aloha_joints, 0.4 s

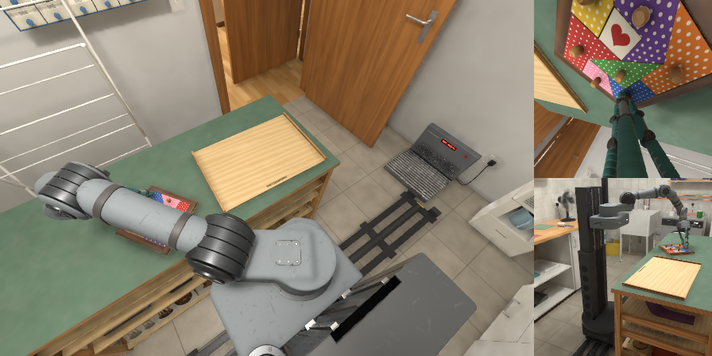R joints -54 17 72 69 154 -63 55, 596 263 49, 27 -48 -83, -42 72 -55, 17. Torso joints 860. Base. Camera -3 129 840, 45 -30 -84, -56 -83 0
[-0.949, 0.298, 1.256, 1.199, 2.687, -1.093, 0.958, 0.13, 0.860, 0.000, 0.000, 0.000]

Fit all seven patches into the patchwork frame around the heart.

[-0.950, 0.299, 1.257, 1.200, 2.683, -1.090, 0.961, 0.23, 0.860, 0.000, 0.000, 0.000]
